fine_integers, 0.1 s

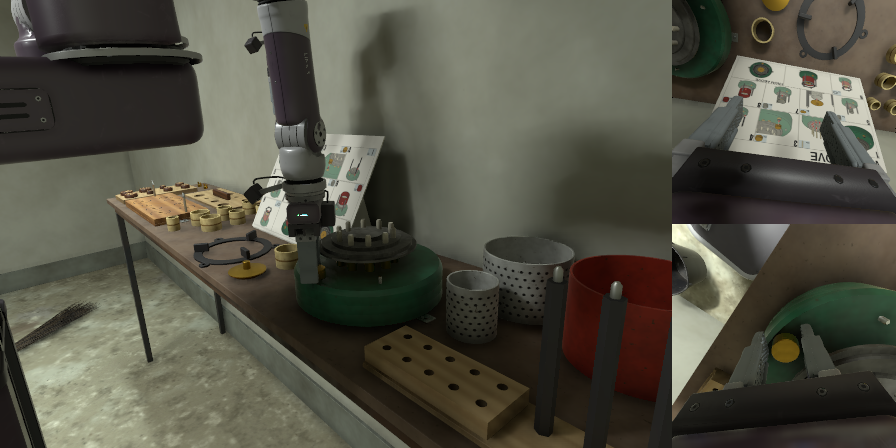R 316 -63 80, -1 0 -100, 64 77 -1, 41. L 487 240 337, 0 -1 -100, 0 100 -1, 94. Base. Camera -36 -625 352, 57 77 -28, 80 -60 -6
31633,-6327,8021,-10596,-29490,108,4112,48707,24038,33729,-4,-31414,133,9400,0,0,0

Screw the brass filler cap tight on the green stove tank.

31716,-6271,8050,-11131,-29360,44,4601,48698,24054,33743,-3,-31420,133,9400,-8,7,4
